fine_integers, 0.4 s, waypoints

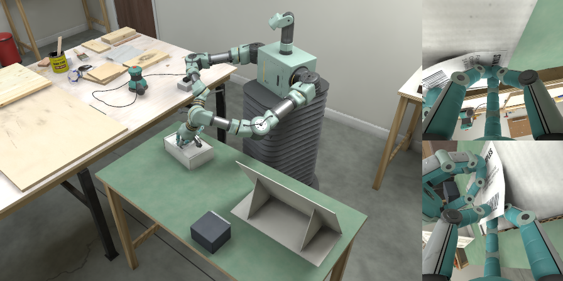R 592 -1 99, 57 59 -57, -63 -14 -77, 0, tips 0 -11 145, 6 3 146, -6 3 146. L 678 18 90, 26 -44 -86, 77 64 -9, 0, tips 0 5 144, 4 -4 145, -6 -3 146. Base. Camera 1236 1363 1236, -38 -69 -62, -86 51 -4
59245,-53,9856,-18517,11701,-2252,31,0,-1098,14525,636,279,14615,-603,252,14594,67757,1777,8962,11066,24368,-4163,0,0,515,14444,359,-372,14535,-593,-260,14638,0,0,0

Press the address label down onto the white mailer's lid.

59253,-55,9826,-18527,11704,-2237,1531,0,-1480,14658,1261,761,14678,-1554,908,14623,67483,1635,7722,11092,24559,-4251,4634,0,-2212,12424,-3128,1746,11024,3055,1756,11009,-19,0,-6
